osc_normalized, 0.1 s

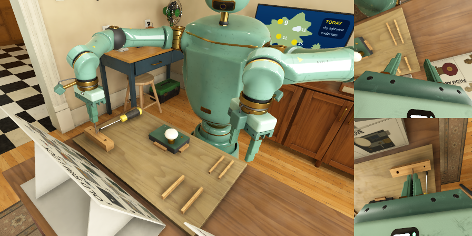R 621 -186 115, 3 1 -100, -1 -100 -1, 4. L 503 309 188, 1 -1 -100, 50 86 -1, 60. Base. Camera 938 426 551, -66 -50 -56, -62 78 4

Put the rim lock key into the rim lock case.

[-0.079, 0.075, 0.025, 0.000, 0.000, 0.000, 1.00, 0.000, 0.000, 0.000, 0.000, 0.000, 0.000, -0.09, 0.000, 0.000, 0.000]
